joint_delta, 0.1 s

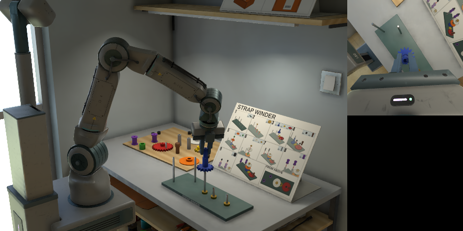R joints 58 13 20 112 18 61 -108, 425 -210 186, 17 30 -94, 87 -49 0, 15. Torso joints 485. Base. Camera -577 -1307 793, 59 75 -30, 79 -62 -1

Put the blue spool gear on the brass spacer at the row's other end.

R496523498523500456489495 B500500500
